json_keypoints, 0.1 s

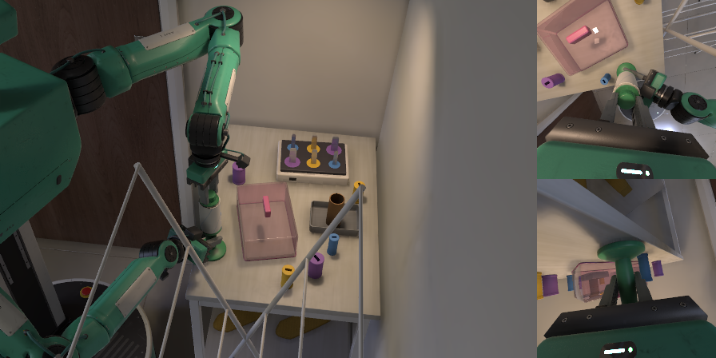R 417 287 54, 13 87 -48, -99 16 1, 29. L 416 283 225, 0 0 -100, 4 -100 0, 31. Base. Camera 1033 -545 1334, -33 61 -72, 86 51 3
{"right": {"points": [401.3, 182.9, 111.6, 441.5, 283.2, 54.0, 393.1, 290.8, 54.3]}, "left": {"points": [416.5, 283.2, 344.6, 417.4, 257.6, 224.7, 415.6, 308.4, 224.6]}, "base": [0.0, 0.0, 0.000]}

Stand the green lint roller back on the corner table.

{"right": {"points": [401.5, 182.6, 111.4, 427.5, 285.2, 54.0, 406.8, 288.4, 54.0]}, "left": {"points": [416.6, 283.3, 344.7, 416.3, 272.4, 224.8, 416.8, 293.5, 224.7]}, "base": [0.1, -0.1, 0.000]}
